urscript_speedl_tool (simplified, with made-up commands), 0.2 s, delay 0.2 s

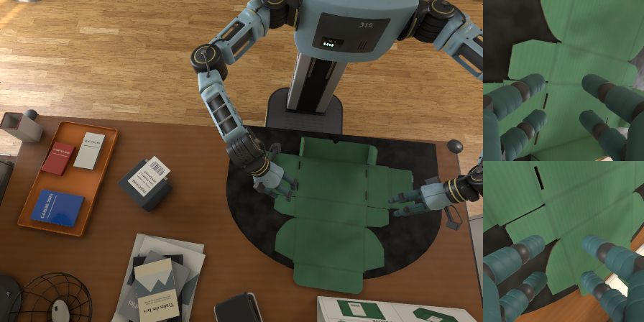R 107 865 220, 52 82 -26, 74 -58 -35, 30, tips 19 -23 131, 19 23 131, -19 23 131, -19 -23 131. L 440 866 172, -57 81 -10, -80 -58 -13, 30, tips 19 23 131, 19 -23 131, -19 -23 131, -19 23 131. Base. Camera 980, -2 94 34, 100 2 0

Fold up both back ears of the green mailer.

right: speedl(in_tool([-0.019, -0.081, 0.025, -0.29, -0.02, 0.01]), a=5)
right: rq_move(188)
right: set_thumb([0.000, 0.000, 0.000])
right: set_index([0.000, 0.000, 0.000])
right: set_middle([0.000, 0.000, 0.000])
right: set_ring([0.000, 0.000, 0.000])
left: speedl(in_tool([0.018, -0.082, 0.026, -0.28, 0.03, -0.03]), a=5)
left: rq_move(186)
left: set_thumb([0.000, 0.000, 0.000])
left: set_index([0.000, 0.000, 0.000])
left: set_middle([0.000, 0.000, 0.000])
left: set_ring([0.000, 0.000, 0.000])
set_base([0.000, 0.000, 0.00])
